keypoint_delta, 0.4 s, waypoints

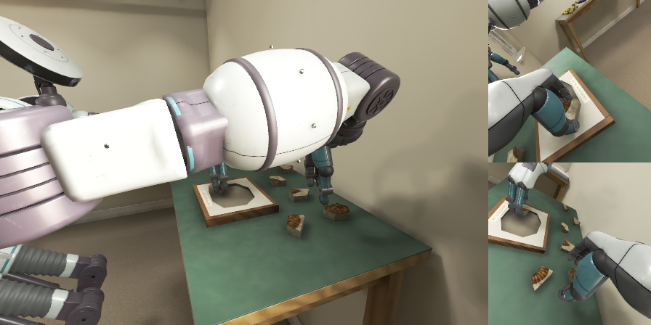R 168 224 507, 1 100 0, 5 0 100, 72, tips 21 12 153, 30 104 155, 6 104 155. L -96 285 709, 1 100 0, -23 0 97, 49, tips 22 -23 153, 30 -93 155, 6 -92 155. Base. Camera 333, -1 30 95, 100 3 0

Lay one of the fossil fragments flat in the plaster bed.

R499501506500499495501500504t500500500i500500500m500500500 L500502501499499484494499512t500493499i500506499m500503499
